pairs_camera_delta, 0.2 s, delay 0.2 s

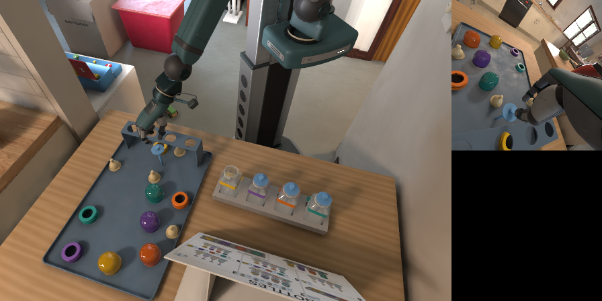R -219 -36 848, -4 62 79, -81 44 -39, 9, tips 15 30 124, 15 64 125, 6 44 74. Base. Camera 812, 2 -60 -80

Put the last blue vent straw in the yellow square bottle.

position x=-2 y=+13 z=+20 rotation rx=+0.0 ry=-0.1 rz=+0.1 grip=+1 thumb thumb_x=+0 thumb_y=+0 thumb_z=+0 index index_x=+1 index_y=+0 index_z=+0 middle middle_x=+0 middle_y=+0 middle_z=+0 | base forward=+0 left=+0 turn_left=+0.0
